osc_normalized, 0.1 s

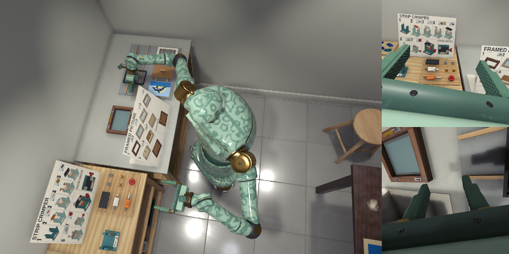R 291 -601 99, 45 24 -86, -59 -65 -48, 54. L 494 137 396, 67 -72 -19, -74 -65 -14, 110. Base. Camera 384 374 1659, -14 -31 -94, -80 59 -7

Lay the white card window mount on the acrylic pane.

[-0.160, -0.050, 0.007, -0.072, 0.002, -0.013, -0.03, 0.000, 0.000, 0.000, 0.000, 0.000, 0.000, -1.00, 0.000, 0.000, 0.000]
